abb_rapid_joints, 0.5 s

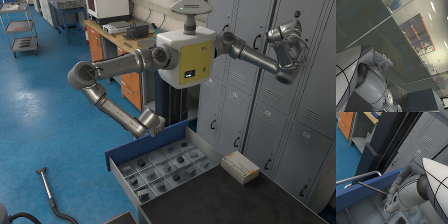R joints 37 96 -88 129 -63 49 72, 197 -308 187, -13 3 -99, -52 85 10, 0, tips 19 44 122, 20 58 124, 7 49 68, -11 46 61. L joints 58 40 -14 129 59 -72 132, 601 37 696, 7 -100 -4, -94 -8 32, 104, tips 9 10 133, 25 -112 135, 7 -113 135, -11 -113 131. Torso joints 914. Camera 1145 -861 1042, -70 46 -55, 55 84 1
T_ROB_R: MoveAbsJ [36.9,96.2,-88.4,129.0,-62.8,48.6,72.4], vmax, fine, tool0;
T_ROB_R: g_MoveTo 0.0;
T_ROB_R: Set_thumb [18.6,43.9,122.3];
T_ROB_R: Set_index [19.6,58.4,123.9];
T_ROB_R: Set_middle [7.4,49.0,68.3];
T_ROB_R: Set_ring [-10.8,45.9,61.0];
T_ROB_L: MoveAbsJ [58.1,39.6,-13.8,129.2,58.7,-72.3,132.1], vmax, fine, tool0;
T_ROB_L: g_MoveTo 103.7;
T_ROB_L: Set_thumb [8.8,9.9,133.1];
T_ROB_L: Set_index [24.9,-112.5,134.8];
T_ROB_L: Set_middle [6.5,-112.5,135.3];
T_ROB_L: Set_ring [-11.4,-113.2,131.3];
Set_torso [913.6];

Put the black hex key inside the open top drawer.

T_ROB_R: MoveAbsJ [41.9,90.1,-92.4,120.6,-62.1,49.3,90.7], vmax, fine, tool0;
T_ROB_R: g_MoveTo 0.2;
T_ROB_R: Set_thumb [19.6,50.0,119.4];
T_ROB_R: Set_index [20.2,54.3,121.9];
T_ROB_R: Set_middle [7.4,49.0,68.4];
T_ROB_R: Set_ring [-10.8,45.9,61.1];
T_ROB_L: MoveAbsJ [58.0,39.6,-13.8,129.3,58.7,-72.3,132.2], vmax, fine, tool0;
